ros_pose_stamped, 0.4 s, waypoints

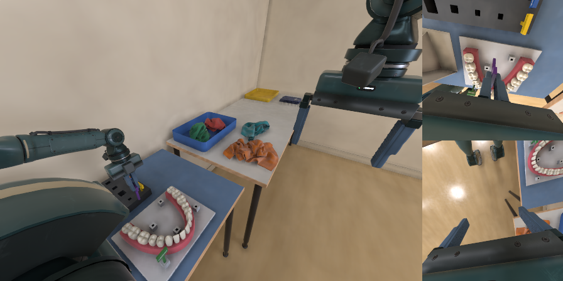R 417 6 493, 0 0 -100, 0 100 0, 110. L 274 536 181, -2 -26 -97, 100 -5 -1, 7. Base. Camera 103 52 647, 70 49 -52, 58 -82 0
right_pose: {position: {x: 0.4167, y: 0.0058, z: 0.4934}, orientation: {x: 0.000, y: -1.000, z: 0.000, w: 0.000}}
right_gripper: {position: 0.1100}
left_pose: {position: {x: 0.2735, y: 0.5359, z: 0.1814}, orientation: {x: 0.717, y: 0.685, z: -0.096, w: 0.088}}
left_gripper: {position: 0.0072}
base: {forward: 0.0000, left: 0.0000, turn_left: 0.000}

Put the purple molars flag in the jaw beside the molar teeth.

right_pose: {position: {x: 0.4166, y: 0.0058, z: 0.4933}, orientation: {x: 0.000, y: -1.000, z: 0.000, w: 0.000}}
left_pose: {position: {x: 0.2634, y: 0.4999, z: 0.1812}, orientation: {x: 0.851, y: 0.508, z: -0.115, w: 0.068}}
left_gripper: {position: 0.0063}
